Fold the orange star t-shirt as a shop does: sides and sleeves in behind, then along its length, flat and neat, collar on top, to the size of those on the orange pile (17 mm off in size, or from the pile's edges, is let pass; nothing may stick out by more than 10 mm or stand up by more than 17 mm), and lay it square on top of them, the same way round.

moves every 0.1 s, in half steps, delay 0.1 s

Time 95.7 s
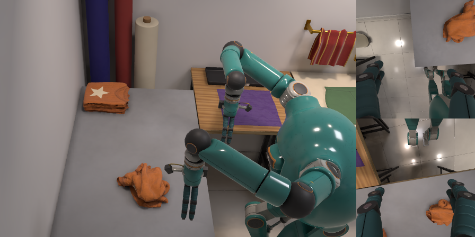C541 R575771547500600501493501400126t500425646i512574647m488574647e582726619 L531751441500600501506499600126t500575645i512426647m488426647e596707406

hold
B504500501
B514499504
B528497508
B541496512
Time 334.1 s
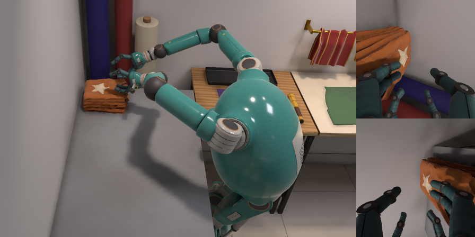C541 R450786664410534474534594502060t500461645i512538646m488538647e573743688 L452788637410532529466406498060t500539645i512462646m488462647e501734554

R475516499 L477518501
R494520500 L492518500
R502520501 L500518500
R502520501 L502520501
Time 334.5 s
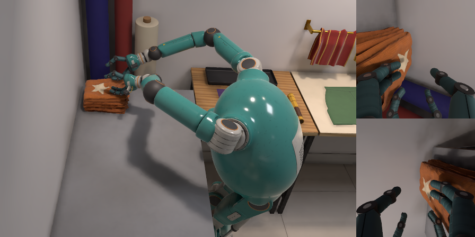C541 R444790664410534474534594502060t500461645i512538646m488538647e568747686 L447792637410532530466406498060t500539645i512462646m488462647e501738554

R500520500 L500520500
R500520500 L500520500
R500522500 L500518500
R500518500499502502500 L501518498
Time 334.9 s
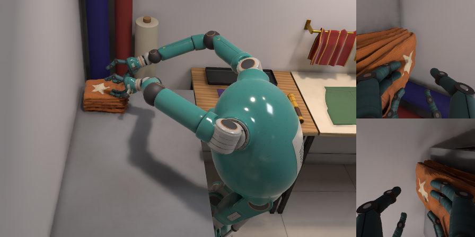C541 R444794664410534474534594502060t500461645i512538646m488538647e568751686 L447796638410532530466406498060t500539645i512462646m488462647e501741554

R501512498 L501512496
R499504496500500500500 L501504496e501494502
R499500496 L500500494
R501500496 L500500494
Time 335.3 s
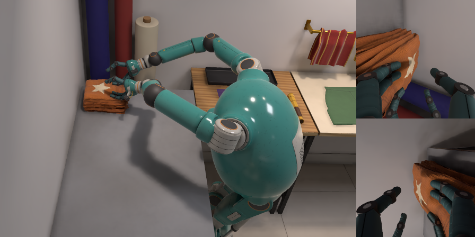C541 R444797663409533475534594502060t500461645i512538646m488538647e568754686 L447799637410532530466406498060t500539645i512462646m488462647e501742555

R501500496 L498502493
R499500496 L500502494
R499500496 L502500494
R499500496m500499500 L501500496
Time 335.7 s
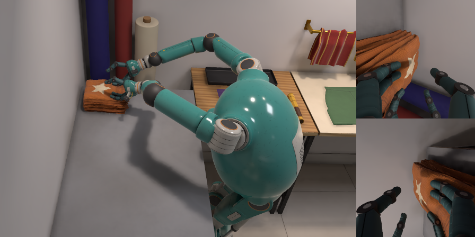C541 R445797663409533475534594502060t500461645i512538646m488538647e568754686 L447799636410532530466406498060t500539645i512462646m488462647e500741554

R501502498 L499502498
R501504498 L499504498
hold
R498500499 L500500500i500500501
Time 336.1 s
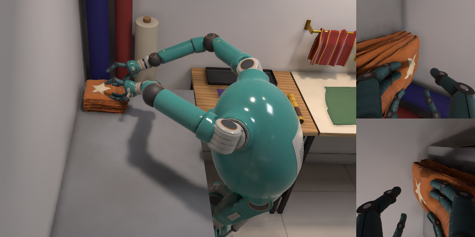C541 R445797662409533475534594502060t500461645i512538646m488538647e568754686 L447799635410532530466406498060t500539645i512462646m488462647e500741553

R500488500 L500488500
R500474500m500501499 L500474500
R499466502 L500468500
R500468500m500501500 L500468500i500500499
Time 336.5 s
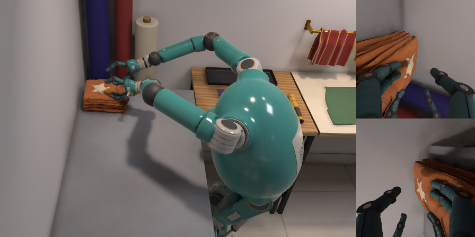C541 R445794662409533474534594502060t500461645i512538646m488537647e568752686 L447797635410532529466406498060t500539645i512462647m488462647e500740553

R500468500 L500468500
R498470499 L500470500
R500482500 L500482500
L500494500
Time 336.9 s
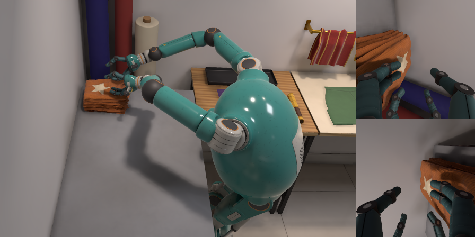C541 R444787662409533475534594502060t500461645i512538646m488539646e568746686 L447790635410532530466406498060t500539645i512462646m488462647e499735551

hold
hold
R490500493 L508484481499498496500
R481500486 L517468464499496491500
